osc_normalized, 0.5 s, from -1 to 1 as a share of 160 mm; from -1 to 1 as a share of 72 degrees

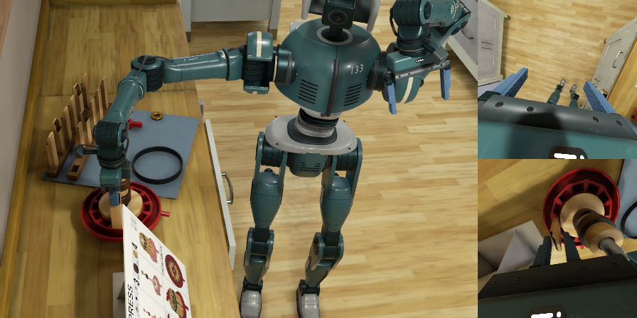R 459 -568 1110, 1 0 -100, -100 -3 -1, 24. L 459 126 1473, 18 29 -94, 20 -94 -26, 110. Base. Camera 1539 -312 2239, -74 4 -67, -1 100 7

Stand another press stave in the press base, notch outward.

[-0.002, -0.003, 0.192, -0.001, 0.000, 0.003, 0.56, 0.000, 0.000, 0.000, 0.000, 0.000, 0.000, -1.00, 0.000, 0.000, 0.000]
